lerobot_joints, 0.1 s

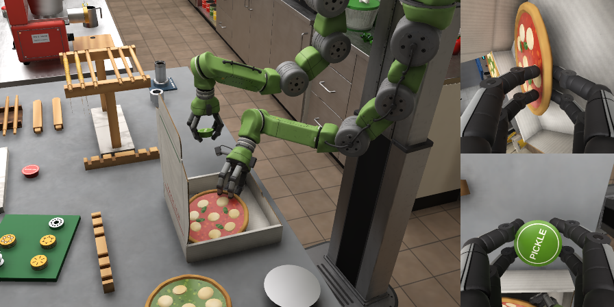R joints 9 -14 52 73 56 -143 -126, 466 -256 961, 0 0 -100, -99 10 0, 31, tips 18 -24 146, 18 23 146, -18 23 146, -18 -23 147. L joints -48 4 15 72 -20 -108 122, 512 23 923, 63 52 -58, -45 -37 -81, 12, tips 18 23 146, 18 -4 144, -18 -5 144, -18 23 146. Torso joints 826. Base. Camera 978 1030 1826, -35 -75 -56, -91 41 2
{"right_j1.pos": 8.6, "right_j2.pos": -14.4, "right_j3.pos": 52.0, "right_j4.pos": 73.1, "right_j5.pos": 56.5, "right_j6.pos": -143.3, "right_j7.pos": -126.4, "right_grip.pos": 25, "right_thumb_x.pos": 18.3, "right_thumb_y.pos": -23.6, "right_thumb_z.pos": 146.4, "right_index_x.pos": 18.4, "right_index_y.pos": 23.4, "right_index_z.pos": 146.4, "right_middle_x.pos": -18.4, "right_middle_y.pos": 23.1, "right_middle_z.pos": 146.5, "right_ring_x.pos": -18.4, "right_ring_y.pos": -23.2, "right_ring_z.pos": 146.5, "left_j1.pos": -48.0, "left_j2.pos": 4.4, "left_j3.pos": 14.7, "left_j4.pos": 72.4, "left_j5.pos": -20.0, "left_j6.pos": -107.8, "left_j7.pos": 121.6, "left_grip.pos": 9, "left_thumb_x.pos": 18.4, "left_thumb_y.pos": 23.2, "left_thumb_z.pos": 146.0, "left_index_x.pos": 18.4, "left_index_y.pos": -4.4, "left_index_z.pos": 143.8, "left_middle_x.pos": -18.4, "left_middle_y.pos": -4.6, "left_middle_z.pos": 144.1, "left_ring_x.pos": -18.4, "left_ring_y.pos": 23.0, "left_ring_z.pos": 146.3, "t1.pos": 826.4, "forward.pos": 0.0, "left.pos": 0.0, "turn_left.pos": 0.0}

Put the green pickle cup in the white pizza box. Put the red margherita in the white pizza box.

{"right_j1.pos": 8.6, "right_j2.pos": -14.4, "right_j3.pos": 52.1, "right_j4.pos": 73.1, "right_j5.pos": 56.5, "right_j6.pos": -143.3, "right_j7.pos": -126.4, "right_grip.pos": 25, "right_thumb_x.pos": 18.3, "right_thumb_y.pos": -23.5, "right_thumb_z.pos": 146.4, "right_index_x.pos": 18.4, "right_index_y.pos": 23.7, "right_index_z.pos": 146.4, "right_middle_x.pos": -18.4, "right_middle_y.pos": 23.2, "right_middle_z.pos": 146.1, "right_ring_x.pos": -18.4, "right_ring_y.pos": -23.6, "right_ring_z.pos": 146.6, "left_j1.pos": -44.7, "left_j2.pos": 3.7, "left_j3.pos": 16.6, "left_j4.pos": 74.3, "left_j5.pos": -11.3, "left_j6.pos": -107.9, "left_j7.pos": 117.0, "left_grip.pos": 28, "left_thumb_x.pos": 18.4, "left_thumb_y.pos": 33.7, "left_thumb_z.pos": 146.1, "left_index_x.pos": 18.4, "left_index_y.pos": -23.5, "left_index_z.pos": 145.9, "left_middle_x.pos": -18.4, "left_middle_y.pos": -23.1, "left_middle_z.pos": 146.1, "left_ring_x.pos": -18.4, "left_ring_y.pos": 32.5, "left_ring_z.pos": 146.4, "t1.pos": 826.5, "forward.pos": 0.1, "left.pos": 0.0, "turn_left.pos": 0.0}
